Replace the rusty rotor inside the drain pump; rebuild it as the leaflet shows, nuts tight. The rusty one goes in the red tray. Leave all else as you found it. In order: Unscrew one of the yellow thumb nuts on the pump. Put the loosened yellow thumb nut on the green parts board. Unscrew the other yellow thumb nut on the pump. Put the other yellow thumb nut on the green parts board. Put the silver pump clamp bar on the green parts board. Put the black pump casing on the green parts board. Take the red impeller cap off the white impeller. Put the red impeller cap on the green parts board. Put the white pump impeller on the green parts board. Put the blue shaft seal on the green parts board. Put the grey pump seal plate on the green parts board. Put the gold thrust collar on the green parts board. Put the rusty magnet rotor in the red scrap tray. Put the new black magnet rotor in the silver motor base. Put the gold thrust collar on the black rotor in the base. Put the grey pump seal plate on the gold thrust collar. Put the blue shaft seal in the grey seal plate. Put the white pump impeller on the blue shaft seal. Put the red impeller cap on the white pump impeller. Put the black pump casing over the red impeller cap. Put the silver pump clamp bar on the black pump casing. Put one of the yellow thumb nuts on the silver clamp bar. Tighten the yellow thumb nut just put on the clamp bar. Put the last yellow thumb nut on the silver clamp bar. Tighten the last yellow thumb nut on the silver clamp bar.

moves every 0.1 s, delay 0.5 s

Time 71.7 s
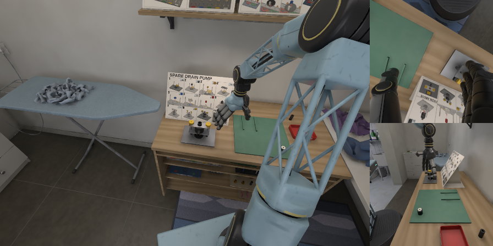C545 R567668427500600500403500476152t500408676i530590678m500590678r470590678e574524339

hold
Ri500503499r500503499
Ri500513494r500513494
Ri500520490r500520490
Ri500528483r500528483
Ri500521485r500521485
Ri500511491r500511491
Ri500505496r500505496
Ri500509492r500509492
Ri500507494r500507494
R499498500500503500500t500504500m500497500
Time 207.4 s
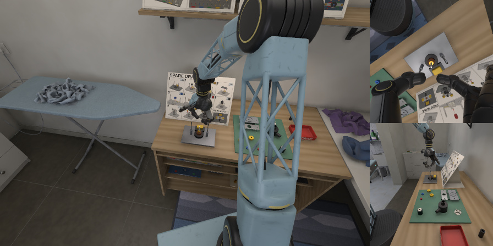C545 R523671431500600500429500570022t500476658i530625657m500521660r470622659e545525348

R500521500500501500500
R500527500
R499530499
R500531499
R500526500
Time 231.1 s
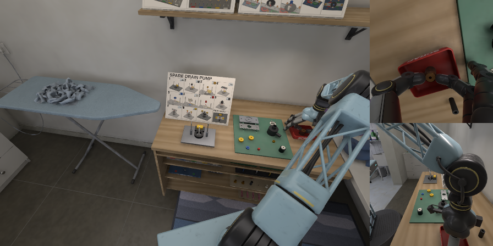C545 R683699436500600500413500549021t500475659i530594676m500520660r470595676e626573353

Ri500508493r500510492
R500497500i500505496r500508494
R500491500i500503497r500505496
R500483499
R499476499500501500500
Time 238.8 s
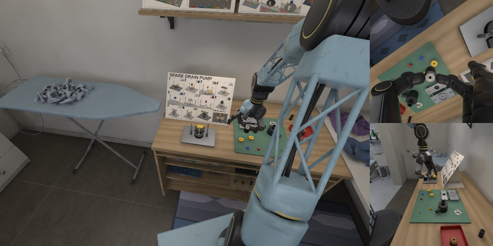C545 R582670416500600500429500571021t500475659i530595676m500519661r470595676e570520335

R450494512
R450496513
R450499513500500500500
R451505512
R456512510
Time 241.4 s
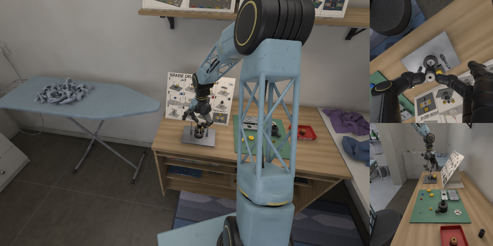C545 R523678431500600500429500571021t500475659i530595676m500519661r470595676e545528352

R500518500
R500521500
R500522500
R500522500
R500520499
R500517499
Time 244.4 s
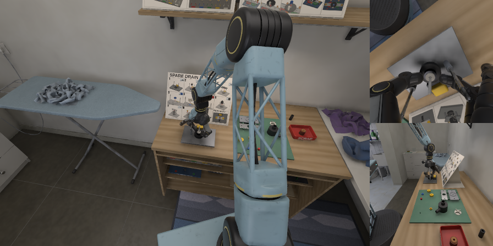C545 R523697431500600500429500571033t500470658i530618662m500527660r470620661e543537362

hold
hold
R500493500t500502500m500498500
R501485500t500505500m500495500
R501475500
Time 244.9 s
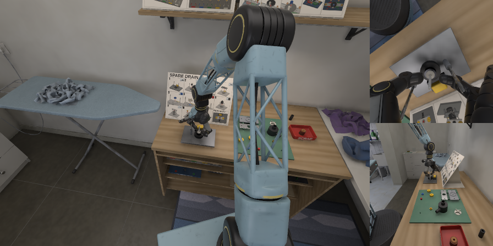C545 R523694431500600500429500571033t500471658i530625657m500527660r470624657e544536360

R500469500500501500500t500501500m500499500
R500465500t500501499i500499501m500497498r500499501
R501466499500501500500t500499500i500500499m500499500r500499500
R508474499500507500500r500499500
R515485499499514500500t500502499i500499501m500495499r500498502
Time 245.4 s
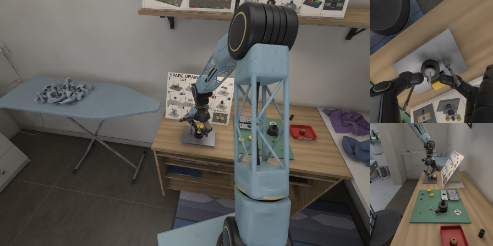C545 R523690431500600500429500570030t500472658i530625657m500525660r470625657e544534358

R523493498499518500500t500501500i500503497m500499500r500502499
R529498497500519500500t500502499i500504497m500498499r500501500
R531499496500519500500t500501501i500504496m500502501
R532500497500519500500i500503497
R531502497500519500500
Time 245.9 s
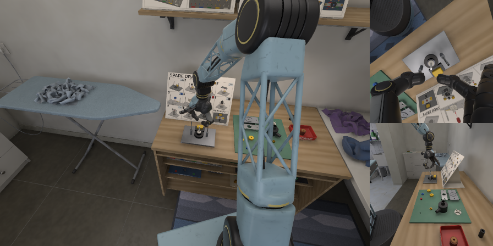C545 R524674431500600501433499574025t500474658i530622660m500522660r470623658e545526349

R531503496500519500500
R531503496499519500500
R530503497499519500500
R530503497500519499500
R530503496500518499500
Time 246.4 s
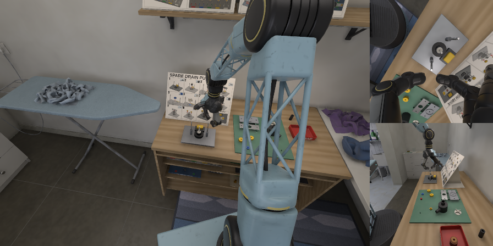C545 R539672429500600500462500592022t500476658i530624657m500521660r470624658e548524346

R529503496500518500500
R530504497500519500500
R530504497500519499500
R530503497500519499500
R529503497500519500500
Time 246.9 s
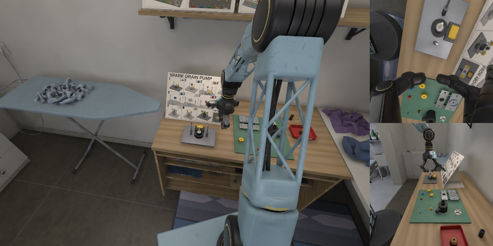C545 R555674428500600500497500600022t500476658i530625657m500521660r470624657e551524345

R529504497500519500500
R529504496500519500500
R529504496500519499500
R530504497500519499500
R530505497500519500500
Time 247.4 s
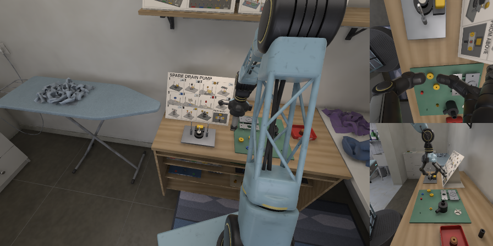C545 R571676426500600500532500595022t500476658i530625657m500521660r470624657e554525346

R529505497500519500500
R529504497500518499500
R528505497500518499500
R529506496500519500500
R530506497501519500500
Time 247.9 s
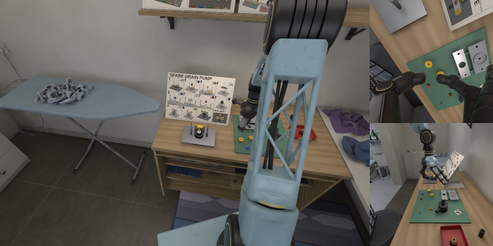C545 R587678424500600500563500577022t500476658i530625657m500521660r470624657e557527349

R530506497501519499500
R529507497500519499500
R529507497500519500500
R530508496500519500500
R529509496500519500500
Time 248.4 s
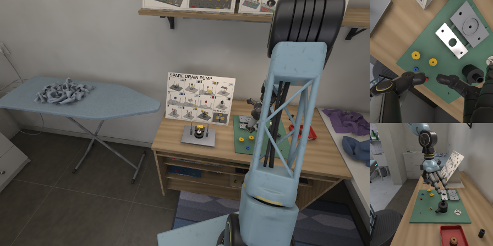C545 R603681422499600499586501550022t500476658i530625657m500521660r470624657e562530352

R529511497500519499500
R528512497500518499500e513512509
R525514497500518499500
R522515497500517500500
R513514498500513500500
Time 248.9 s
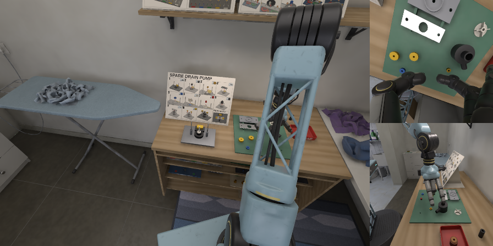C545 R619684421499600500599501517022t500476658i530625657m500521660r470624657e567535356

R506511499501509499500
R502505500501505499500
R500502500
hold
hold
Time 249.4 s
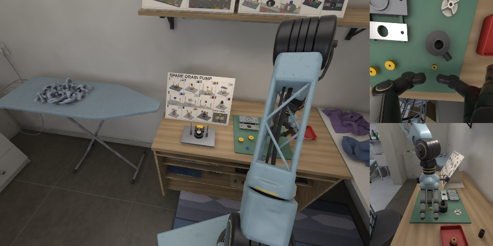C545 R633691419500600499598500483022t500476658i530625657m500521660r470624657e573542362

R500506500
R500512500500499500500
R500516500
R500515500
R500513499
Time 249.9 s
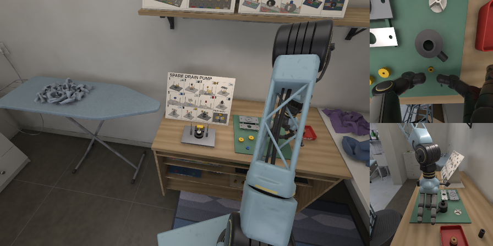C545 R634695419500600500597500474022t500476658i530625657m500521660r470624657e573544364

R500510500
R499505500
hold
hold
hold
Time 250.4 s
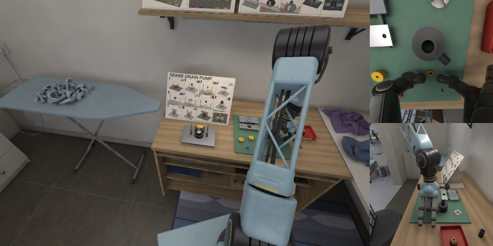C545 R634700419500600500597500475022t500476658i530625657m500521660r470624657e575547366

Rt500502500m500498500
Rt500505500m500495500
Rt500505500
Rt500504500m500495500
Rt500504500m500495500
Rm500495500
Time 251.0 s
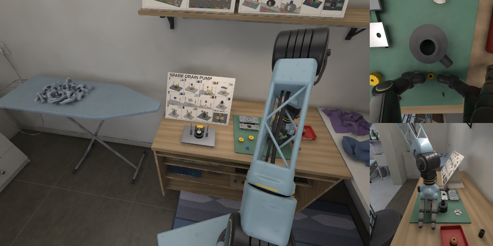C545 R634703419500600500597500475022t500476658i530625657m500521660r470624657e576549367

Rt500504500m500495500
Rt500504500m500495500
Rt500501498i500499501m500498498
Rt500502497i500493506m500495496r500496503
Rm500494496r500493506
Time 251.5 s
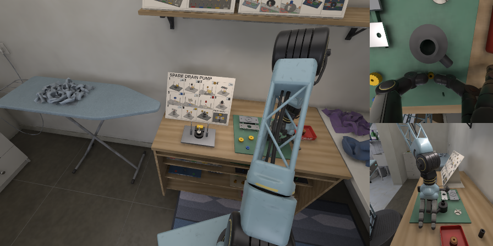C545 R634703419500600500597500475009t500482658i530625657m500514660r470624657e576549367

Rt500504498i500492506r500493506
Ri500492506r500492506
R500497500i500492506r500492506
R500493500i500492505m500494497r500492506
R500489500i500492505r500492505
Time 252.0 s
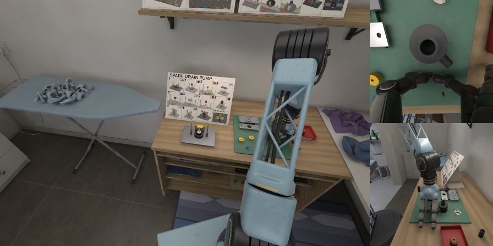C545 R634703419500600500597500475007t500482658i530623658m500513660r470623658e576549367

R500487500i500492505
R500487500i500492505r500496502
R500489500i500493504r500495503
Rr500494503
R501498500
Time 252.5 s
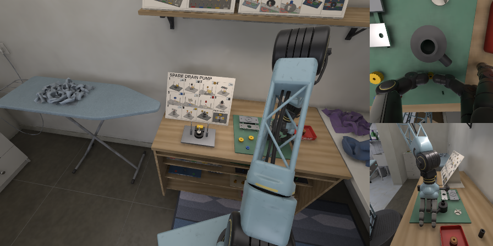C545 R634701419500600500597500475007t500482658i530609669m500513660r470611668e576548366

Ri500498501
Ri500498501r500497501
R499499499
R499497497500498500500
R497494494500495500500
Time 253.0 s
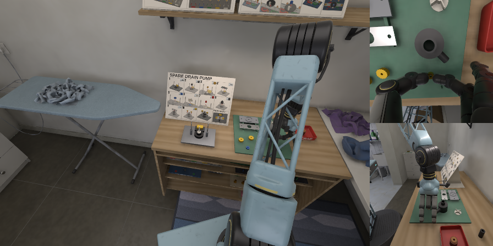C545 R634696419500600500597500475007t500482658i530599674m500513660r470601673e574545364

R492490491500491500500
R486487490500487500500
R480484491500484500500
R476485493499482500500
R473487496499481500500
R471488499500482501500
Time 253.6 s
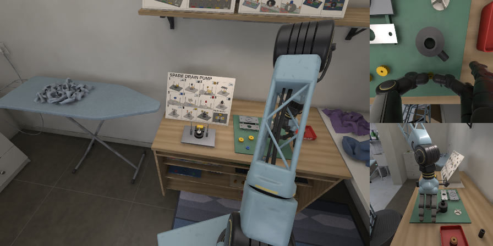C545 R634695418500600500598500478007t500482658i530598675m500513660r470597675e574543363

R471489500500482501500
R472490501500482500500
R471492502499482500500
R472492502499482501500
R472492503500482501500
